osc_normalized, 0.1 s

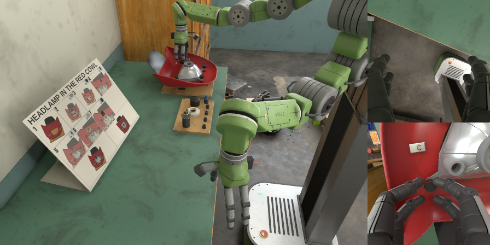R 643 -406 74, 0 0 -100, 10 100 0, 14, tips 18 -15 146, 18 15 146, -18 15 146, -18 -15 147. L 362 506 126, 0 0 -100, 36 -93 0, 126, tips 18 74 147, 18 -74 147, -18 -74 147, -18 74 147. Base. Camera 386 979 730, 14 -78 -61, -99 -17 -2

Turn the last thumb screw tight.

[0.004, 0.001, -0.002, 0.001, 0.001, 0.355, 0.78, 0.000, 0.000, 0.000, 0.000, 0.000, 0.000, 0.000, 0.000, 0.000, 0.000, 0.000, 0.000, 0.000, 0.000, 0.000, 0.000, 0.000, 0.000, -1.00, 0.000, 0.000, 0.000, 0.000, 0.000, 0.000, 0.000, 0.000, 0.000, 0.000, 0.000, 0.000, 0.000, 0.000, 0.000]
